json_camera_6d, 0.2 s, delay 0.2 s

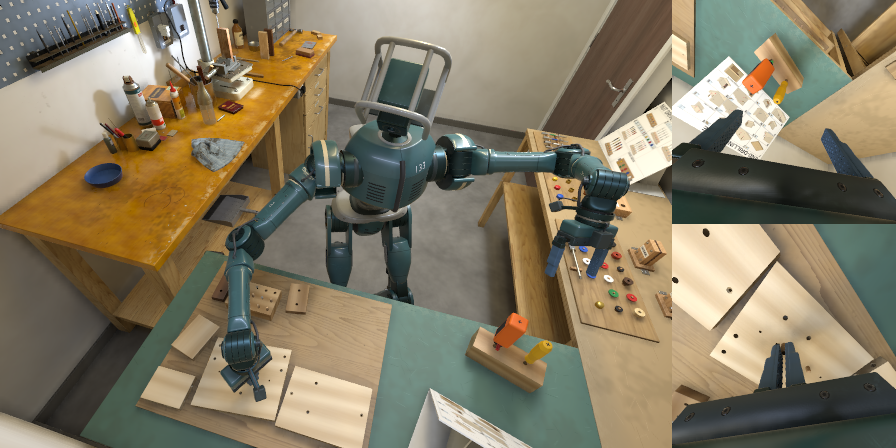R -217 398 851, -6 67 74, -70 50 -51, 6. L 560 110 781, -10 93 35, 97 3 22, 110. Base. Camera 978, 5 -67 -74
{"right": {"position": [-0.217, 0.398, 0.851], "rotation": [0.712, 0.551, -0.435, -0.699, 0.501, -0.510], "gripper": 0.006}, "left": {"position": [0.560, 0.110, 0.781], "rotation": [-0.197, -0.361, 0.912, 0.975, 0.026, 0.221], "gripper": 0.110}, "base": [0.000, 0.000, 0.000]}

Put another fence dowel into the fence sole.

{"right": {"position": [-0.214, 0.395, 0.858], "rotation": [0.750, 0.516, -0.414, -0.659, 0.528, -0.536], "gripper": 0.000}, "left": {"position": [0.560, 0.110, 0.781], "rotation": [-0.197, -0.361, 0.912, 0.975, 0.026, 0.221], "gripper": 0.110}, "base": [0.000, 0.000, 0.000]}
